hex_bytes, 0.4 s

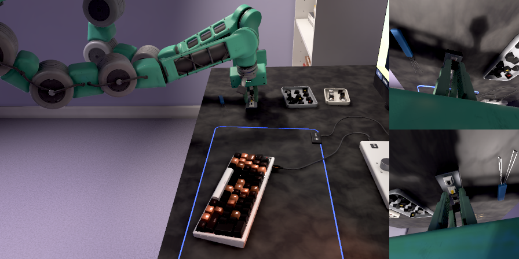R 155 544 1152, 14 93 33, -99 10 13, 22. L 161 527 1187, 4 96 -27, 99 -8 -13, 14. Base. Camera 561, -3 49 87, 100 7 0

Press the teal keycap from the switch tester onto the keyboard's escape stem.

800800800800800800C6D7FA7F0804800800800FFF800800800
